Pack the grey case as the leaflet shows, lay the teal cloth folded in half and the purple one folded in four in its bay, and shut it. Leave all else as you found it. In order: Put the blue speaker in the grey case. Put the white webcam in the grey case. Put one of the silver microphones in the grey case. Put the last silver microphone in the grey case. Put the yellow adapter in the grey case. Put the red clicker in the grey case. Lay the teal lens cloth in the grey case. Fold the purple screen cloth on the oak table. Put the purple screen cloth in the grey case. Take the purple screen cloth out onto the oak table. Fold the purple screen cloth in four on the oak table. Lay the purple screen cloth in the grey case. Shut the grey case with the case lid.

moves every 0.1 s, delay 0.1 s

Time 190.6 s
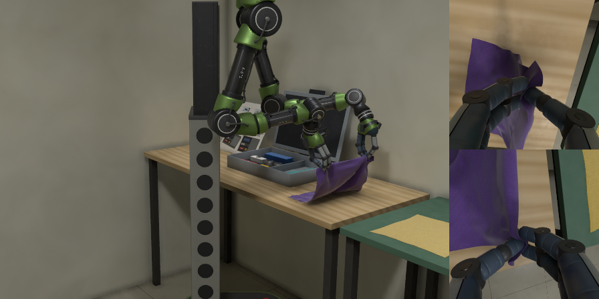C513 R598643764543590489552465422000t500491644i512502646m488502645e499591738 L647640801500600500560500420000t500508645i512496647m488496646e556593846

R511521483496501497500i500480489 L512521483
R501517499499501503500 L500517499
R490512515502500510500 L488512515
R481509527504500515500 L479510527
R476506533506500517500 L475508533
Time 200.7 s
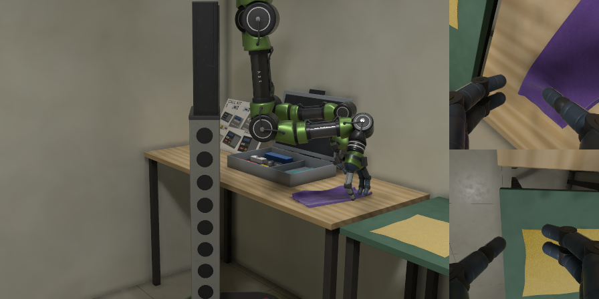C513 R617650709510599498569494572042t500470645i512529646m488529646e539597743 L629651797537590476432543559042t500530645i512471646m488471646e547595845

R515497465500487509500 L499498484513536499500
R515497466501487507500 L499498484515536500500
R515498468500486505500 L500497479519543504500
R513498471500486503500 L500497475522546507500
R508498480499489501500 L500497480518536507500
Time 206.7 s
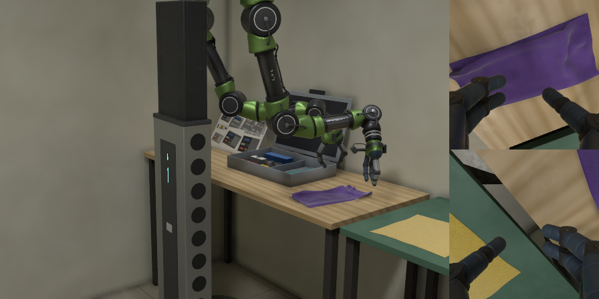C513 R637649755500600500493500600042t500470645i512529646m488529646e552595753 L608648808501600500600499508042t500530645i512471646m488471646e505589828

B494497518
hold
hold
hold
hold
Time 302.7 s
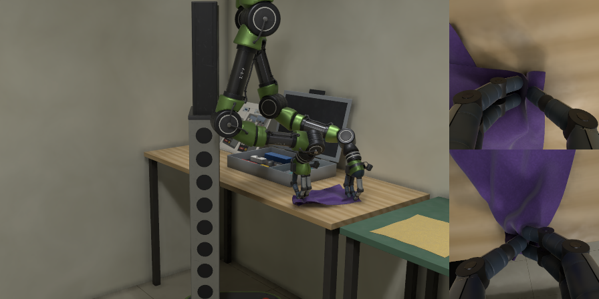C513 R574671771500600500554500416000t500495644i512506646m488503645e501592740 L631678790500600500535500406002t500510645i512490646m488491647e552594844

Lt500496500i500504500m500505500
Li500505500m500505500
Lt500501500i500505500m500506500
Li500501499m500506499
Lt500494498i500505498m500506498
Lt500483492i500512494m500512493
Lt500475486i500519490m500518489
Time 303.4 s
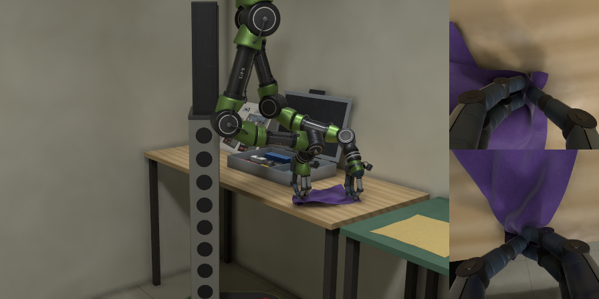C513 R574671771500600500554500416000t500495644i512506646m488503645e501592740 L631678790500600500535500406000t500509645i512493647m488496647e552594844

Lt500474484i500521489m500520488
Lt500475485
R499499501 L499499501
R499495503 L499487504
R499489505500501500500 L500473507
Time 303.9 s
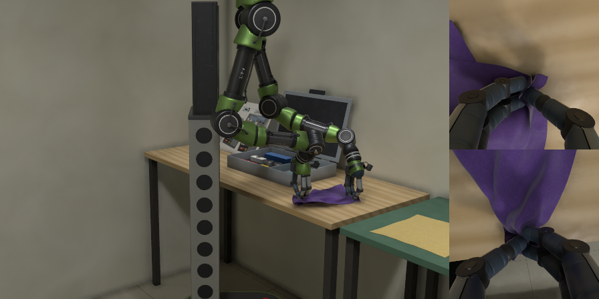C513 R574670771500600500554500416000t500495644i512506646m488503645e501592740 L631677790500600500535500406000t500507644i512495646m488496646e552594845

R503478507500502500500 L505458508500501500500
R507468509500504500500 L509449509
R512458511500506500500 L515445509500502500500
R516452512500508500500 L519445508500503500500
R519448511500508500500 L522445507500503500500
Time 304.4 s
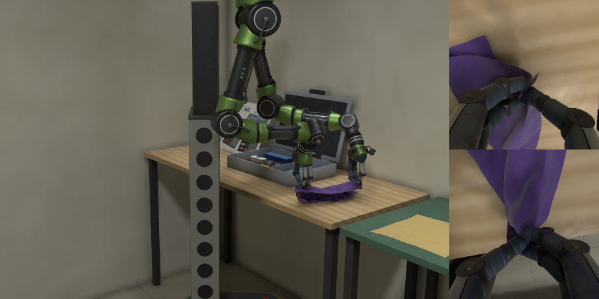C513 R577657774500600500548500412000t500495644i512506646m488503645e502593739 L635658794500600500533500406000t500507644i512495646m488496646e551594846

R520447510500509499500 L523445505500503500500
R519447508500509498500 L523445503500503501500
R519447505500509496500 L524445499500504500500
R519448501500509494500 L523447495500504500500
R519450496500508493500 L523449490500504500500
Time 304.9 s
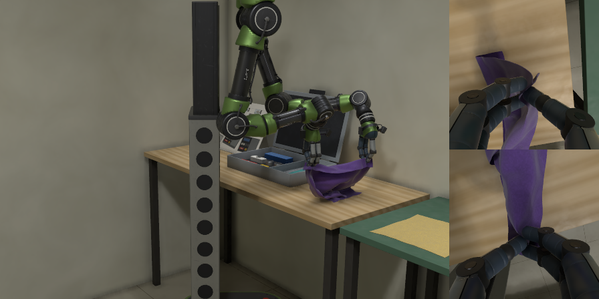C513 R586635777504600500536498407000t500495644i512506646m488503645e508594740 L645636794500600500528500404000t500507644i512495646m488496646e561591844

R520451492500508491500 L524450485500504500500
R520452488500508489500 L524451480500504500500
R520453484501509486500 L524452476500504500500
R519456482501509485500 L523454474500504500500
R516462483500507487500 L520461476500504500500
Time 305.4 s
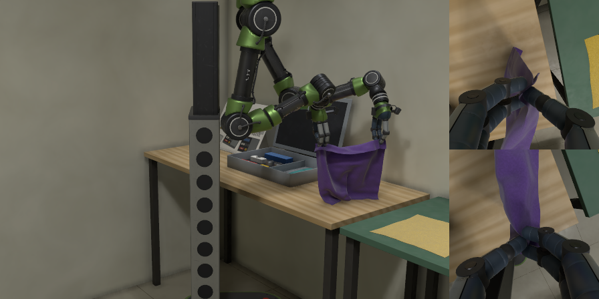C513 R595616772520598499524495403000t500495644i512506646m488503645e510595742 L656616786500600500523500403000t500507644i512495646m488496646e575583837

R512470487500505490500 L515469481
R507482492500503493500 L509481488500502500500
R503491497
hold
hold
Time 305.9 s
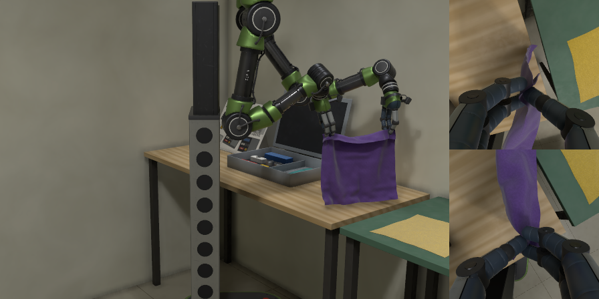C513 R599608768529596499519493402000t500495644i512506646m488503645e510595743 L660608781500600500520500402000t500507644i512495646m488496646e581578832

hold
hold
hold
hold
hold
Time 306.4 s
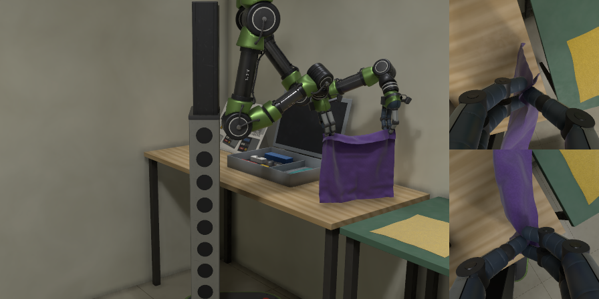C513 R599608768530596498519493402000t500495644i512506646m488503645e510595743 L660608781500600500520500402000t500507644i512495646m488496646e581578832

hold
hold
hold
hold
hold
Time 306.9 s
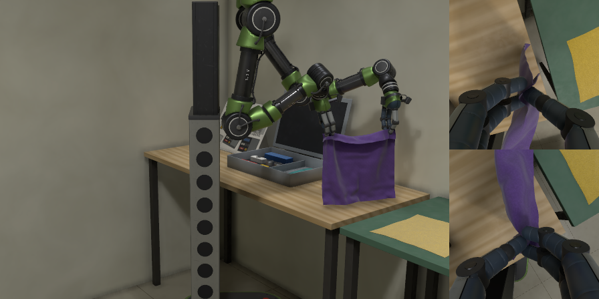C513 R599608768529596498519493402000t500495644i512506646m488503645e510595743 L660608781500600500520500402000t500507644i512495646m488496646e581578833

hold
hold
hold
hold
hold
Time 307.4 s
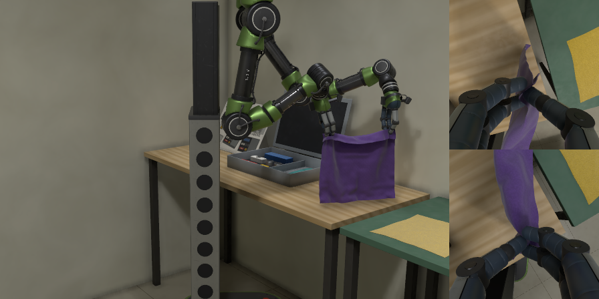C513 R599608768529596498519493402000t500495644i512506646m488503645e510595743 L660608781500600500520500402000t500507644i512495646m488496646e581578833

hold
hold
hold
hold
hold
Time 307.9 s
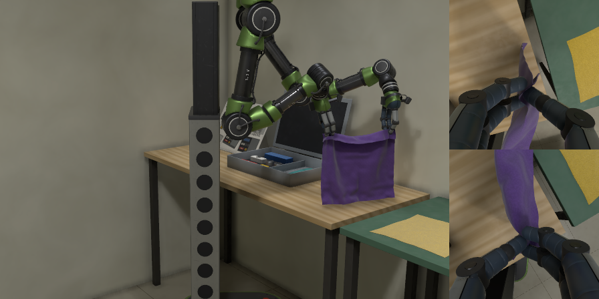C513 R599608768529596498519493402000t500495644i512506646m488503645e510595743 L660608781500600500520500402000t500507644i512495646m488496646e581578833

hold
hold
hold
hold
hold
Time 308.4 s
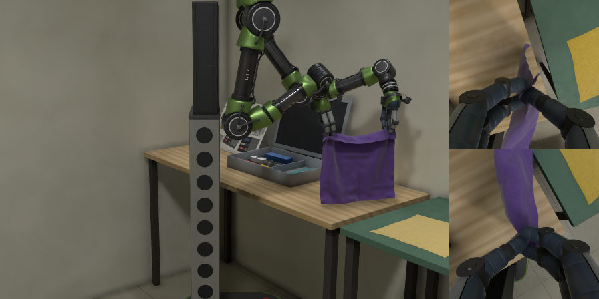C513 R599608768529596498519493402000t500495644i512506646m488503645e510595743 L660608781500600500520500402000t500507644i512495646m488496646e581578833

hold
hold
hold
hold
hold
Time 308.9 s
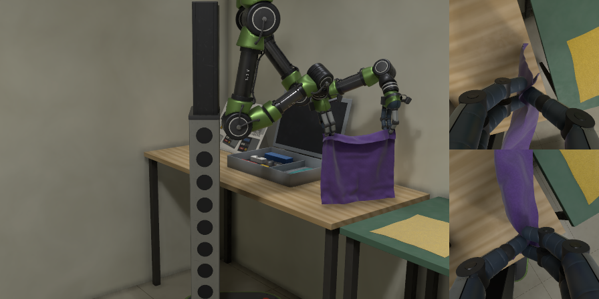C513 R599608768529596498519493402000t500495644i512506646m488503645e510595743 L660608781500600500520500402000t500507644i512495646m488496646e581578833

hold
hold
hold
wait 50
R499501501500500501500 L499501501
R498508505500500504500 L498507505
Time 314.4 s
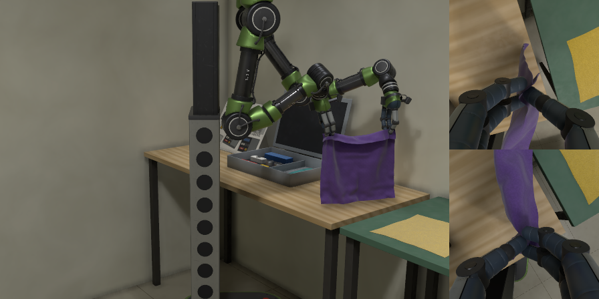C513 R599608768529596498519493402000t500495644i512506646m488503645e511595743 L660608781500600500520500402000t500507644i512495646m488496646e581578833

R498515510500500507500 L497515510
R496519520501500511500 L495520521
R495519530501500514500 L493520530
R493518537501500516500 L492519537
R492518541501500515500 L491519541
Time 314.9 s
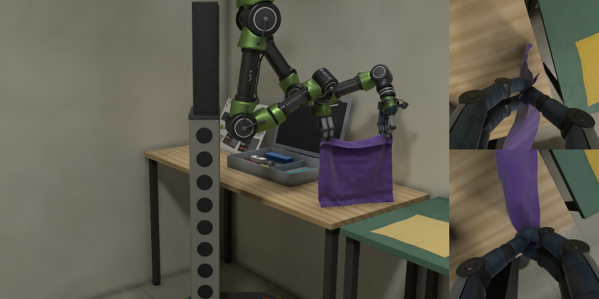C513 R597615777514599499520496402000t500495644i512506646m488503645e517596742 L658615789500600500520500402000t500507644i512495646m488496646e577582837

R491519542501500513500 L490520543
R491521543501500510500 L490521543
R490524544 L489523544
R490526545501500503500 L489525545
R489527545 L489527545
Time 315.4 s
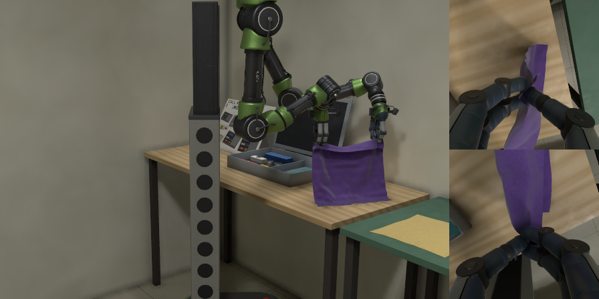C513 R594625795501600499520499402000t500495644i512506646m488503645e523597742 L655624807500600499520499402000t500507644i512495646m488496646e569588846

R490527545 L490528545
R490528545 L490528545
R490528545501500500500 L490528545
R490528545 L489527545
R490527545 L489527545501500500500
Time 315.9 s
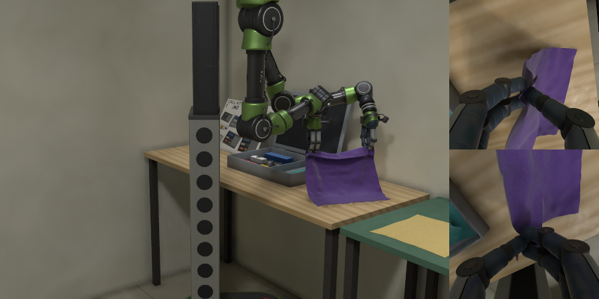C513 R590636813500600499520499402000t500495644i512506646m488503645e527597743 L651636826500600499520499402000t500507644i512495646m488496646e562592853

R490527544 L489527544
R490527541 L491527541
R493524528 L493524528
R497520511 L497520511
R502515489 L501515489
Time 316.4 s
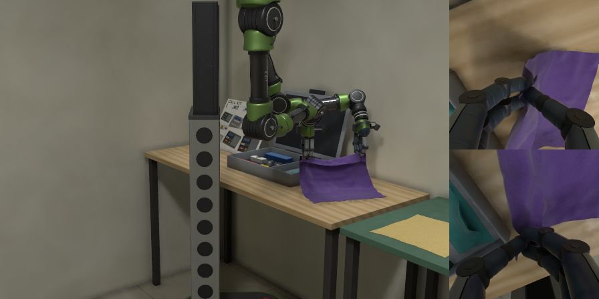C513 R587647828500600500520499402000t500495644i512506646m488503645e532597747 L648647840500600500520500402000t500507644i512495646m488496646e558593856

R505512471 L505512471
R507510459 L507509459
R508509454 L508508455
R507507458 L507506458
R506505466 L506505465
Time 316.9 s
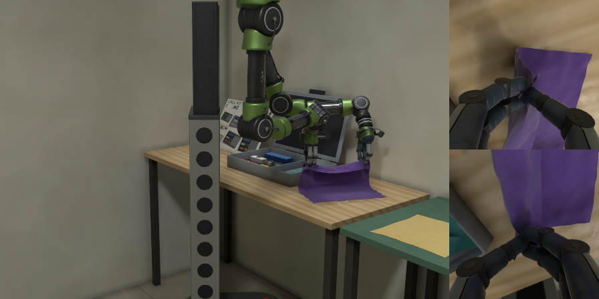C513 R590651813500600501520501402000t500495644i512506646m488503645e526597742 L651652826500600501520501402000t500507644i512495646m488496646e561592852

R503503478 L503503477
hold
hold
R499500499
hold
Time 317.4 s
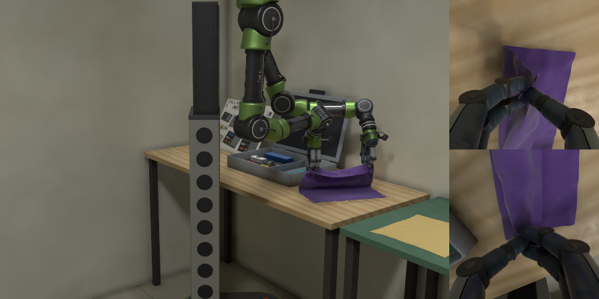C513 R591652808500600500520500402000t500495644i512506646m488503645e524597741 L652652820500600500520500402000t500507644i512495646m488496646e563591851

hold
L500499500
hold
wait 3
R502507493 L501506494499500497500
R504515486 L503514488497500494500
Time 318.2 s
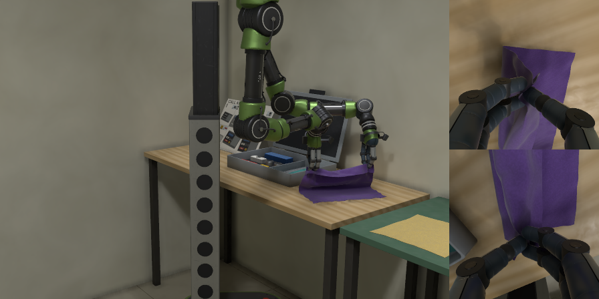C513 R591653807500600500520500402000t500495644i512506646m488503645e523597741 L652653820501600500520500402000t500507644i512495646m488496646e563591851

R506523479 L504523482496500491500
R508527476 L505527478496499489500
R508528476 L505528478497499489500
R507527478 L504527480497499490500
R505525481500499499500 L504524482497500492500
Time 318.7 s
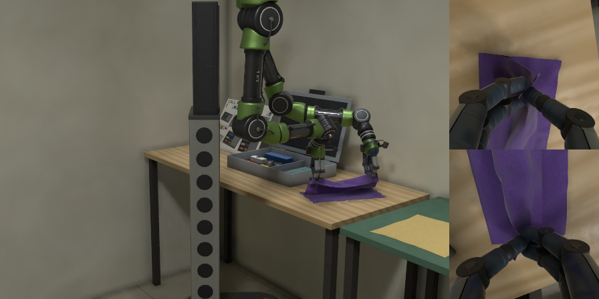C513 R594663798500600500520501402000t500495644i512506646m488503645e522597741 L655663811514599495520493402000t500507644i512495646m488496646e561592849

R504524483 L503523484498500493500
R503523484 L503521485498500495500
R502523485 L501521486498499496500
R502522486499500500500 L501520487499499496500
R502520488 L501518488499500497500
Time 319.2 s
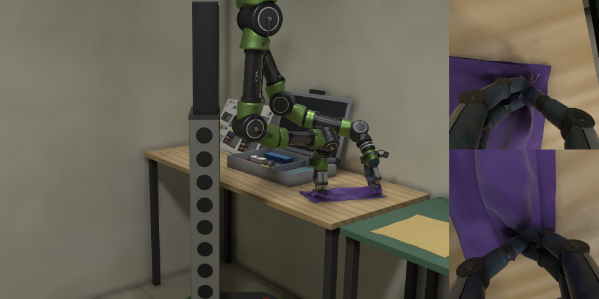C513 R596673791500600500521500402000t500495644i512506646m488503645e522597742 L657673805521598493521489403000t500507644i512495646m488496646e563591847

R501513492 L501512492
R500507496 L500506495
hold
hold
hold
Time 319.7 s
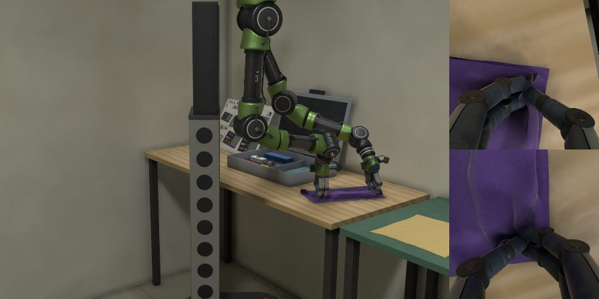C513 R597677789500600500521500402000t500495644i512506646m488503645e523597743 L657676803522597492520488403000t500507644i512495646m488496646e564590846

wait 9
Rt500522487i500483491m500485492 Lt500479488i500517492m500517491
Rt500506495i500497496m500500497 Lt500494496i500502497m500502497
Rt500484500i500515500m500516501 Lt500514501i500484501m500485500
Rt500481501i500522500m500522501 Lt500523502i500478501m500479501
Rt500473503i500523502m500526502 Lt500525502i500476501m500475501
Rt500484501i500513501m500517501 Lt500514501i500486501m500484501
Rt500492500m500507500 Lt500505500i500495500m500493500
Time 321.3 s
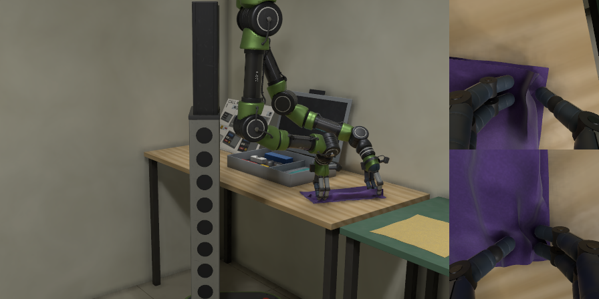C513 R597677789500600500521500402036t500473645i512527646m488526646e523597743 L657676803522597492520488403037t500529645i512473646m488475647e564590846

Rt500499500i500501500m500501500
hold
L500499499
L500499497
L501499494
L501499490
